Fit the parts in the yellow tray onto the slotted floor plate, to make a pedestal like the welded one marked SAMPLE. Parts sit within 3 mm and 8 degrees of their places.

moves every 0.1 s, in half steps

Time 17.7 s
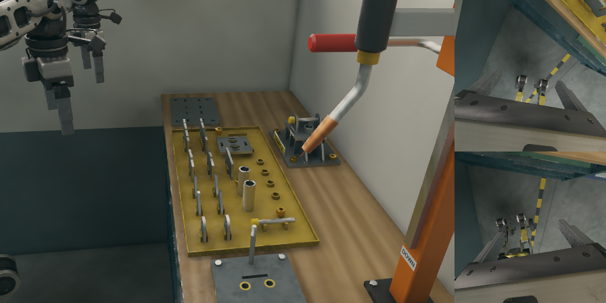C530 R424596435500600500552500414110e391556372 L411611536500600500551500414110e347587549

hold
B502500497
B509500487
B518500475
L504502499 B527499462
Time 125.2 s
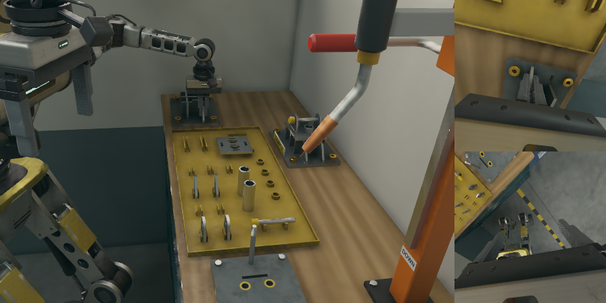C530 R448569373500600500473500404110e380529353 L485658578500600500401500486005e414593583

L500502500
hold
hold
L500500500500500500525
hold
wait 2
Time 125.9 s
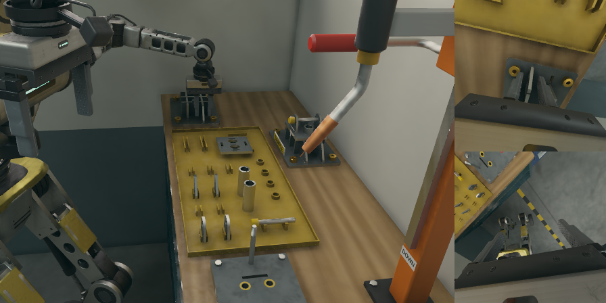C530 R448569373500600500473500404110e380529353 L485658578500600500401500486030e414593583

L500496500
L500480500
L502460500e498506500
L500440498e500506500
L499434492e502502500
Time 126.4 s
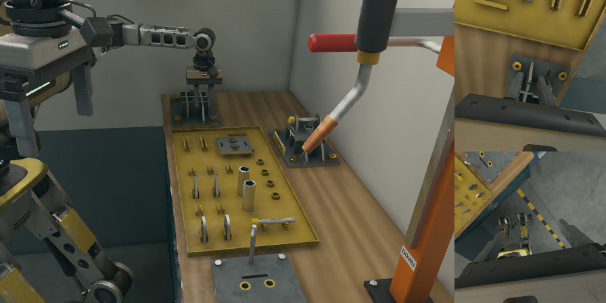C530 R448569373500600500473500404110e380530354 L485648578500600500401500486030e413594583

L500456470e504500499
L501484443
L501496411
L502500387
L502500373498498500500
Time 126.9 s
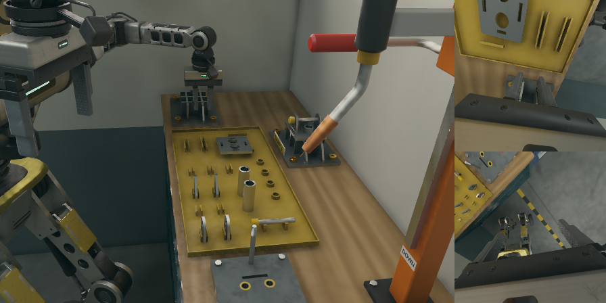C530 R448569373500600500473500404110e380530354 L486644556500600501401500486030e417592583

L499500367
L499500363
L501500363500498500500
L501500365
L501500365e604460448
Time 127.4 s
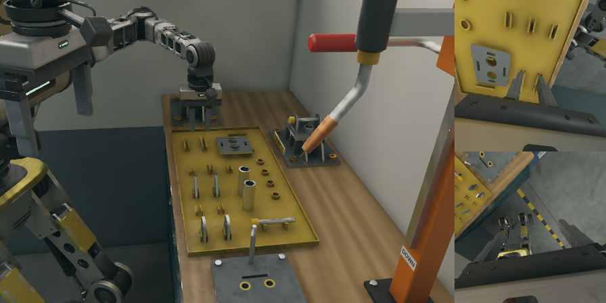C530 R448569373500600500473500404110e380530354 L485644519500600501401500484030e439585577

L501500365498498500500e608452434
L503500365498498500500
L503500365
L501500369
L501500385
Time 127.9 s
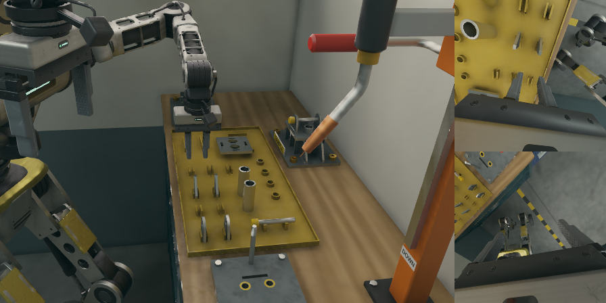C530 R448569373500600500473500404110e380530354 L486644483500600501401500484030e467576554

L502500409498498500500
L503500441
L502502469e513492474
L500506488
L502512498
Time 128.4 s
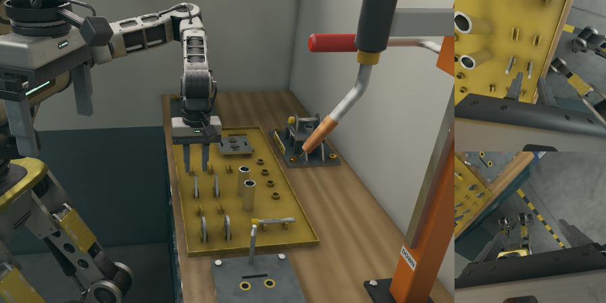C530 R448569373500600500473500404110e380530354 L486645472500600500402500483030e474574541

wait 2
L500500500
hold
L500502500
L500510500
L500524500
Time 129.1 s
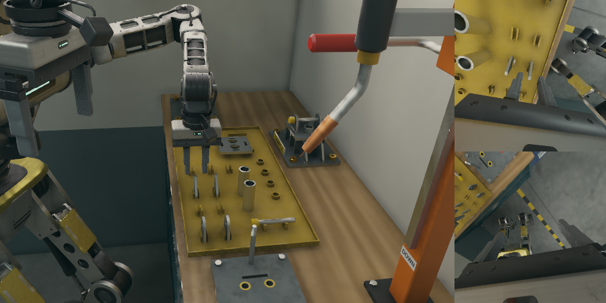C530 R448569373500600500473500404110e380530354 L486647472500600500402500483030e475575541

L500542500
L500550500
L500542500
L500526500
L500512500
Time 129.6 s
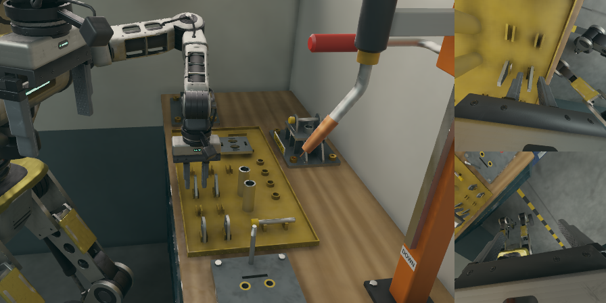C530 R448569373500600500473500404110e380530354 L486657472500600500402500483030e476580540

hold
hold
L500500500500500500470
hold
hold
hold
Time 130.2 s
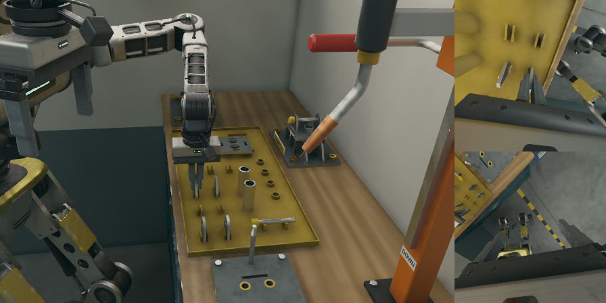C530 R448569373500600500473500404110e380530354 L486658472500600500402500483005e476580540

hold
L500488500
L500470500
L501442506500498500500e490472515
L498416518500492500500e481458525
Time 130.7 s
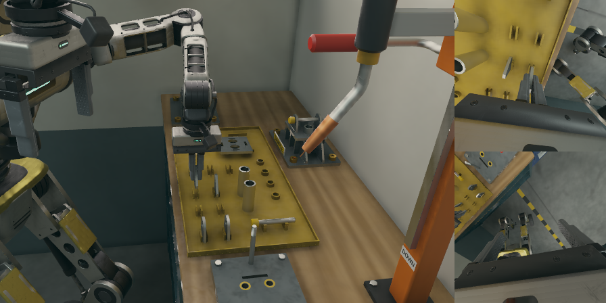C530 R448569373500600500473500404110e380530354 L486649473500600500402500481005e475577541

L495420543500478500500
L495446573500464500500
L493474604500446502500
L492490624500428502500
L489498632502416500500
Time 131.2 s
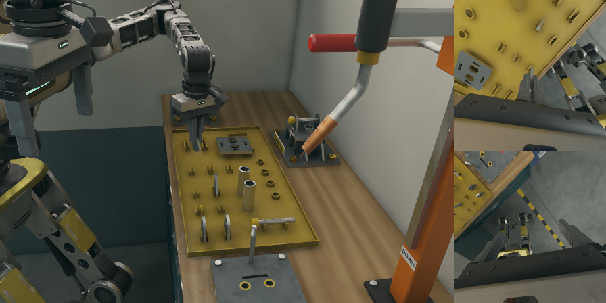C530 R448569373500600500473500404110e380530354 L484638498500600499422499437005e459576562

L487502635502410500500
L487502635502406502500
L487500637502406502500
L487500637502406500500
L485502637502406500500e392554526
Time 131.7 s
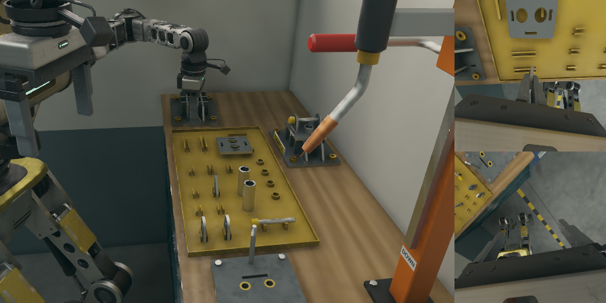C530 R448569373500600500473500404110e380530354 L481638531500600499490499400005e428588581

L483502637502404502500
L483502635500404502500
L481502635502406502500
L481500637502406500500
L481500637502406500500e456494500
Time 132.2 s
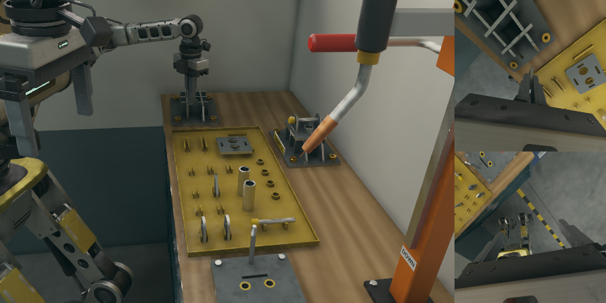C530 R448569373500600500473500404110e380530354 L475638572500600499578499437005e406598582

L479500638502406502500e466484500
L477498636502412502500e484490500
L479498636502420500500e496494501
L478500630502436500500e506496501
L481500617504454499500e514494502
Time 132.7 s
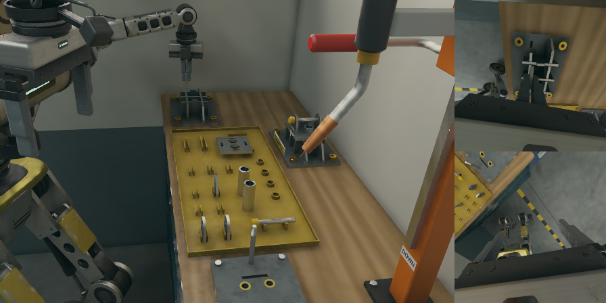C530 R448569373500600500473500404110e380529354 L469638607500600498600500504005e402596582

L485500591504470499500
L491502558502486500500
L498512531502496502500
L502528512
L502548504
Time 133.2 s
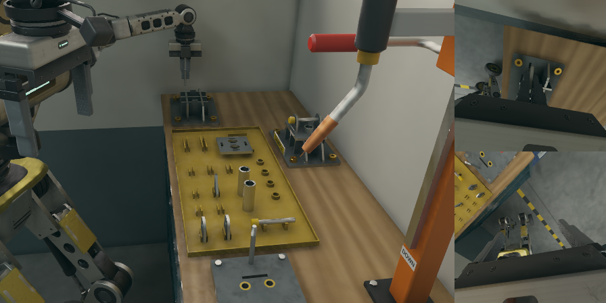C530 R448569373500600500473500404110e380530354 L467643618500600500599501514005e405595583

L500564502
L500558500
L500540500
L500520500
hold
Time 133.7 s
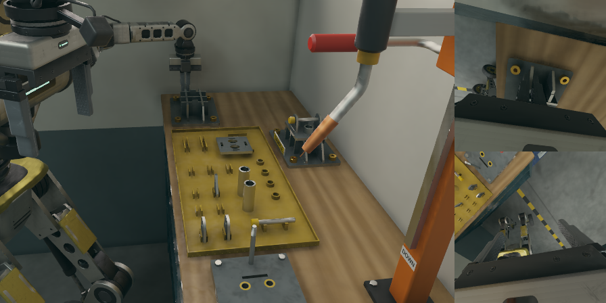C530 R448569373500600500473500404110e380530354 L467654618500600500599500514005e405596583

hold
L500500500
L500502498
L499506494
L499508494
L499508496
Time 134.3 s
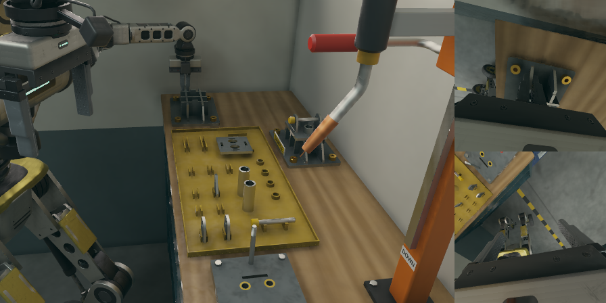C530 R448569373500600500473500404110e380530354 L467656617500600500599500513005e404596583

L502508498
hold
L504502501
L504500501
Le504510499
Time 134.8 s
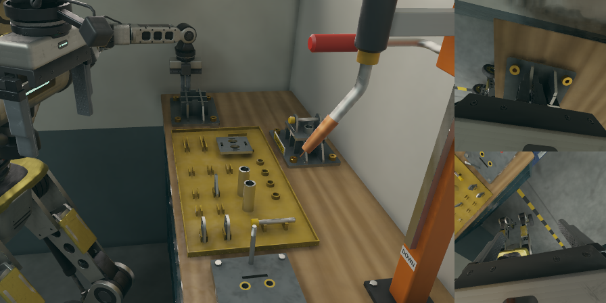C530 R448569373500600500473500404110e380530354 L467657617499600500599501514005e405596583

L502502500
L500506500
L500508500
L500508500
hold
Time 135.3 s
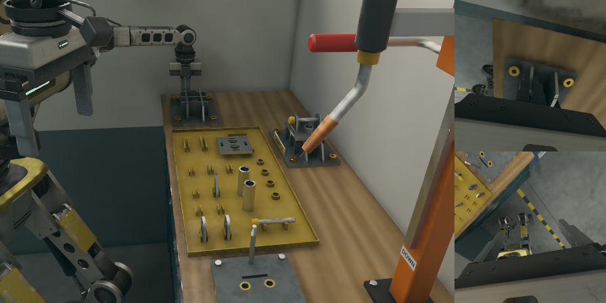C530 R448569373500600500473500404110e380530354 L467658617500600500599500513005e405597582

hold
L500500500500500500525
hold
hold
hold
L500500500
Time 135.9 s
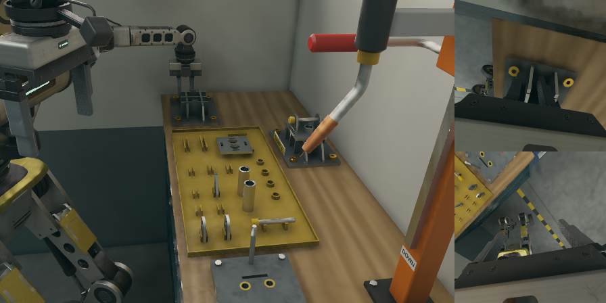C530 R448569373500600500473500404110e380530354 L467658617500600500599500513030e405597582

L500486500
L500466500
L500442498
L499426496500502500500
L505440479500510500500
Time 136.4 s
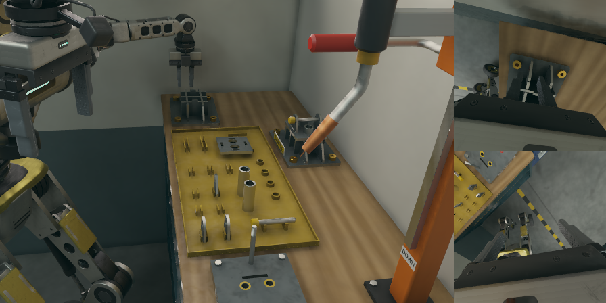C530 R448569373500600500473500404110e380530354 L467647617500600500599500513030e404596583

L511466456500522500500
L517486427500540500500
L522496400500554500500e492506499
L525500382500570500500e496508499
L528502373498584500500e508500501
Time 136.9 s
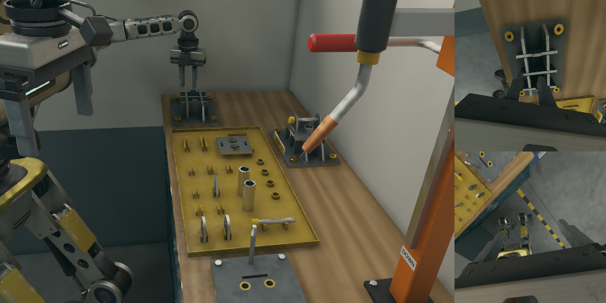C530 R448569373500600500473500404110e380530354 L472642595500600501596500471030e402596582

L528502369498590502500e523492503
L530500369498592500500e535488504
L530500369498592500500e547488502
L530500369498592500500e559486501
L530500369498592500500
